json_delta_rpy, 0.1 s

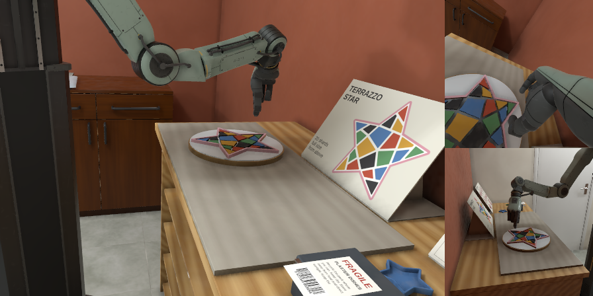R 218 615 139, 0 0 -100, -56 83 0, 42, tips 18 15 143, 19 99 145, 8 52 89, -14 49 80. Base. Camera 854 -369 409, -58 74 -34, 77 63 7

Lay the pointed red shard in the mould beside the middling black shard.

{"arm": {"position": {"x": 10.5, "y": 1.6, "z": 0.0}, "rotation": {"roll": 0.0, "pitch": 0.1, "yaw": 2.5}, "grip": 0.47, "thumb": {"thumb_x": 1.3, "thumb_y": -4.0, "thumb_z": 0.4}, "index": {"index_x": -0.1, "index_y": 4.8, "index_z": 0.2}}}
